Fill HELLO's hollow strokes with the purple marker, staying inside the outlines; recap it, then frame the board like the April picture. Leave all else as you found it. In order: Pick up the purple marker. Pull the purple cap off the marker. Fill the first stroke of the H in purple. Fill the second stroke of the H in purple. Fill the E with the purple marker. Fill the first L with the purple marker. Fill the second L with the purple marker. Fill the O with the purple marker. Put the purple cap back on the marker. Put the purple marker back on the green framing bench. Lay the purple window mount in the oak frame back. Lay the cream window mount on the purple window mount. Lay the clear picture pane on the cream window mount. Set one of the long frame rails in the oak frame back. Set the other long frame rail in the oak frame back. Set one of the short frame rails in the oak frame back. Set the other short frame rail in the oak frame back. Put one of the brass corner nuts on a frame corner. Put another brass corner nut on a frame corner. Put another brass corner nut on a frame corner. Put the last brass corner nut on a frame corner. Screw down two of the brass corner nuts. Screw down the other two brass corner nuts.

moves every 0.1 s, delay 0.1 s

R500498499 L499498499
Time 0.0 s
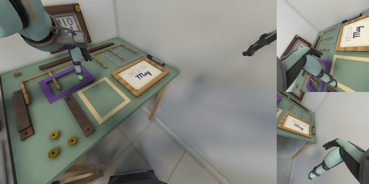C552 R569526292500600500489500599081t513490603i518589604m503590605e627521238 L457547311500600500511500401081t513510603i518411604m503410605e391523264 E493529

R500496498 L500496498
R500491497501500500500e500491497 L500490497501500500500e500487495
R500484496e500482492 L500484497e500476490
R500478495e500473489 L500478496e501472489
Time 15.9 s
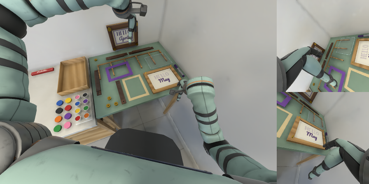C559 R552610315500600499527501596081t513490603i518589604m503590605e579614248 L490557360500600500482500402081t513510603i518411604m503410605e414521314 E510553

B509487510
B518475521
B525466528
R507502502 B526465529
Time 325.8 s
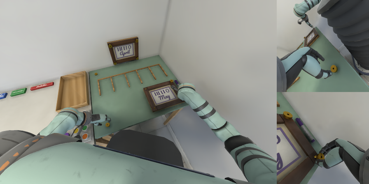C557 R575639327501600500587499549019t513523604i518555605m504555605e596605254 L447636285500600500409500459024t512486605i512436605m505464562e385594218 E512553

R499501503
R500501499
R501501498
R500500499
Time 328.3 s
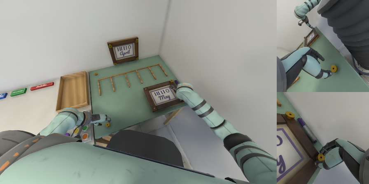C557 R575641328501600500587499549033t513516605i518562605m504562605e596605254 L447636285500600500409500459024t512486605i512436605m505464562e385594217 E512553

Ri500502500
Rm500501500
hold
R500497499
R500494499
R500490499
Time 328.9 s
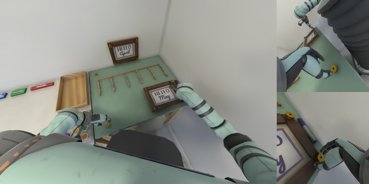C557 R575640328501600500587499549036t513515605i518563605m504564605e595605254 L447636285500600500409500459024t512486605i512436605m505464562e385594217 E512553

R500486499
R500487499
R500493499
hold
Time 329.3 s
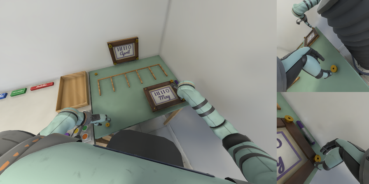C557 R575636328500600500587500549036t513515605i518563605m504564605e595605255 L447637285500600500409500459024t512486605i512436605m505464562e385594217 E512553

hold
Lt501500500
Lt501503501i501496501m500500504
Lt500510501i502488501m499497518
Lt500518500i504480500m498478536
Lt500520498i504480498m498459536
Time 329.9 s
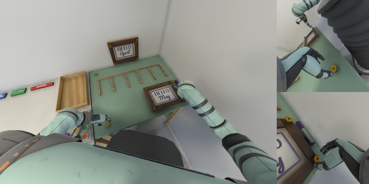C557 R575636328501600500587499549036t513515605i518563605m504564605e594605255 L447637285500600500409500459034t512492606i514428606m505463574e385594217 E512553

Lt500515498m499451524
Lm500468507
Li501498500m500482501
hold
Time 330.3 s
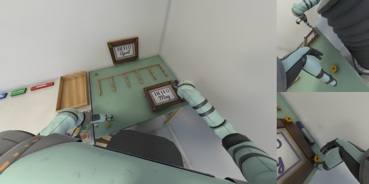C557 R575636328501600500587499549036t513515605i518563605m504564605e595605255 L447636285500600500409500459081t512510603i517411604m503414605e385594217 E512553

L500499499t500496501i500503501m500501500
L500506499500502500500t500490501i500511501m500510500
L501515498500506500500t500485501i500515501m500511500
L501515498501506500500t500488500i500512500m500511500
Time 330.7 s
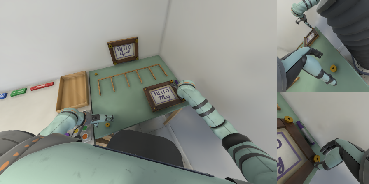C557 R575636328501600500587499549036t513515605i518563605m504564605e594605255 L447640285500600500407500463068t512501605i517421606m503419606e385594218 E512553

L500511499501504500500t500490500i500511500m500512500
L500505499500502500500t500495500i500505500m500512500
Lt500494500i500505500m500505500
Lt500495500i500504500m500504500
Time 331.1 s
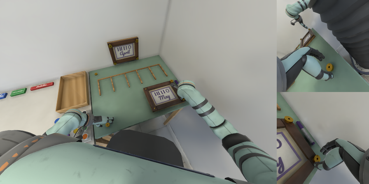C557 R575636328501600500587499549036t513515605i518563605m504564605e595605255 L447643285500600500406500466048t512492605i517430605m503431606e386595218 E512553

hold
Lm500503500
Lt500501500m500501500
Lt500499500
hold
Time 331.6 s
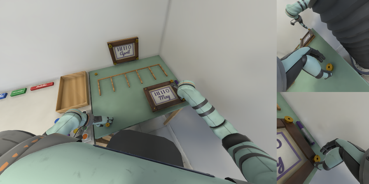C557 R575636328501600500587499549036t513515605i518563605m504564605e595605255 L447643285500600500406500466041t513487605i517434605m503434606e386595218 E512553

L500499499t500499500
L500503500
L500509500
L500511499500501500500
L500510499e506505497
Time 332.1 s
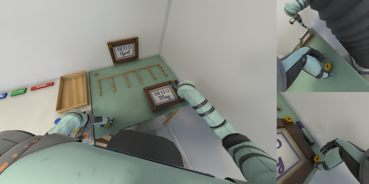C557 R575636328501600500587499549036t513515605i518563605m504564605e595605255 L447647285500600500406500467041t513487605i517434605m503434606e387596218 E512553

L500506499
hold
L500499499
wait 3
Lt500496500i500504500m500505500
Lt500491500i500510500m500510500
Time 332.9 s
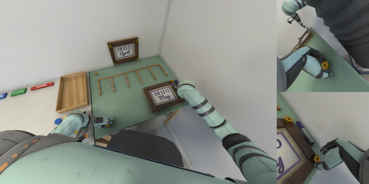C557 R575636328501600500587499549036t513515605i518563605m504564605e595605255 L447649285500600500406500467039t513487605i517435605m503435606e388597217 E512553

Lt500488500i500512500m500512500
Lt500497499i500502499m500502499
Lt500499500i500502500m500502500
Lt500499500i500502500m500502500
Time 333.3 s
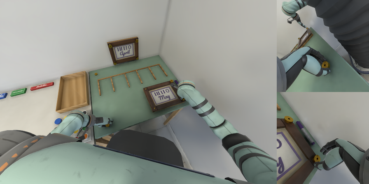C557 R575636328501600500587499549036t513515605i518563605m504564605e595605255 L447649285500600500406500467024t513479604i517443605m503443605e388597217 E512553

Lt501494499i500506499m500504499
Lt501490497i500507498m500504498
Lt501489497i500507498m500504498
hold
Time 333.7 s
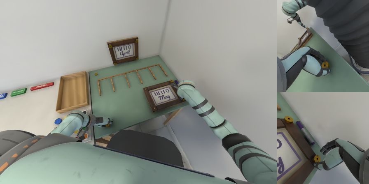C557 R575636328501600500587499549036t513515605i518563605m504564605e595605255 L447649285500600500406500467019t513477604i518446605m503445605e388597217 E512553

hold
hold
L501488499
L503477501
L515477508
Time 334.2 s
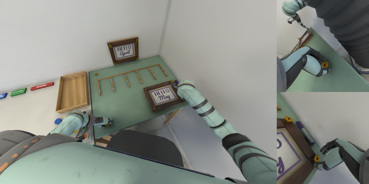C557 R575636328501600500587499549036t513515605i518563605m504564605e595605255 L447644285500600500406500467018t513477604i518446605m503445605e386596219 E512553

L528482516e507520531
L537488521e516529539
Re503498501 L541492523e521530544
L543492524e526527546
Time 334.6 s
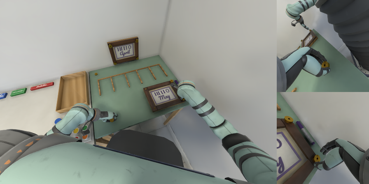C557 R575636328501600500587499549036t513515605i518563605m504564605e595605255 L462639294500600500406500467018t513477604i518446605m503445605e392606235 E512553

L543492524e530524545
L543493523e533520543
L543493522e535516541
L544493521e537513538
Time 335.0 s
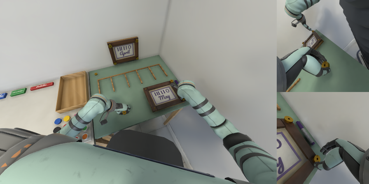C557 R575636328501600500587499549036t513515605i518563605m504564605e595604255 L479637303500600500406500467018t513477604i518446605m503445605e406615254 E512553

L544494519e539510534
L546496515e541508528
L548497511e542505523
L548498506e542503519
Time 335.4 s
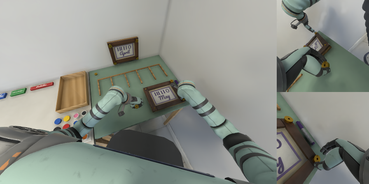C557 R575636328501600500587499549036t513515605i518563605m504564605e595604254 L499636311499600500406499467018t513477604i518446605m503445605e424619268 E512553

L546499503
L538503502e526498515
L527506501e513495516
L516506500e504495513
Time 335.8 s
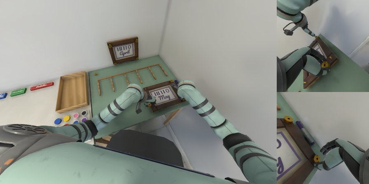C557 R574636328500600500587499549036t513515605i518563605m504564605e595605254 L517637313499600500405499467018t513477604i518446605m503445605e436618275 E512553

L508504500e500496510
L503501500t499491497e499497505
hold
hold
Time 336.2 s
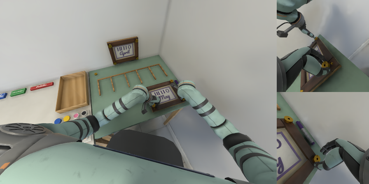C557 R575636328500600500587499549036t513515605i518563605m504564605e595604254 L521639313500600500406500467018t513477604i518446605m503445605e436617277 E512553

hold
hold
hold
hold
L498499499
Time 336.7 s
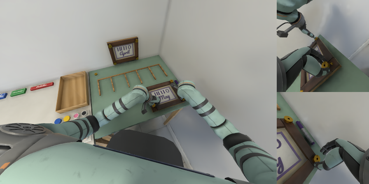C557 R575636328500600500587499549036t513515605i518563605m504564605e595605254 L521639313500600500406500467018t512477604i518446605m503445605e436617277 E512553

Lt501491498
hold
hold
L503498493
L506499488e502500501
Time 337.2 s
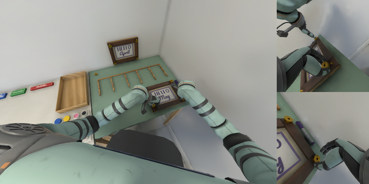C557 R575636328500600500587499549036t513515605i518563605m504564605e595605254 L521639313500600500406500467018t512477604i518446605m503445605e436617277 E512553

L505501491e500499503
L501502496e500499502
L499502499
L499502499
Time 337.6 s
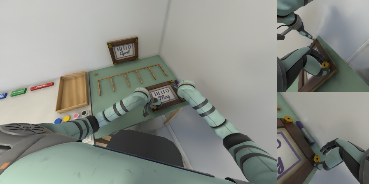C557 R574636328500600500587500549036t513515605i518563605m504564605e595605254 L523640310500600500406500467018t512477604i518446605m503445605e436617277 E512553

L499502499
L500502499
hold
Lt502490498
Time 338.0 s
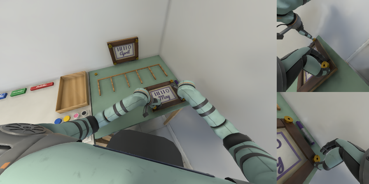C557 R575636328500600500587499549036t513515605i518563605m504564605e595605255 L523641310500600500406500467018t512477604i518447605m503446605e436617277 E512553

L499501500
hold
L499500499
L499497499
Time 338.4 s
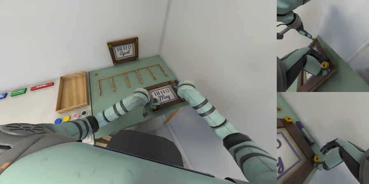C557 R575636328500600500587499549036t513515605i518563605m504564605e595605255 L523641310500600500406500467018t513477604i518447605m503446605e436617277 E512553

L499494500
L497493504
L495495508
L495497507
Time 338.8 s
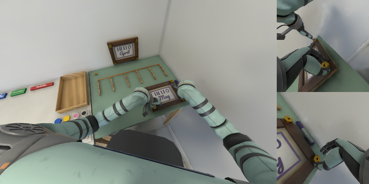C557 R574636328500600500587500549036t513515605i518563605m504564605e595605254 L522639311500600500405500467018t513477604i518447605m503445605e435616278 E512553

L496498505
hold
hold
hold
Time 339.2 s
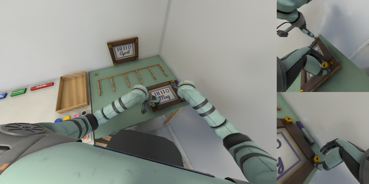C557 R574636328500600500587499549036t513515605i518563605m504564605e595605254 L521639313500600500406500467018t513477604i518447605m503445605e435616279 E512553

hold
hold
L503499492
L507499487
L506500490
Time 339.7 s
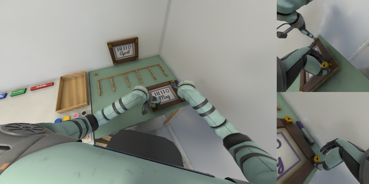C557 R575636328501600500587499549036t513515605i518563605m504564605e595605254 L523639311500600500405500467018t513477604i518447605m503445605e436617278 E512553

L502501496
L499502499
L499502500
L499501500
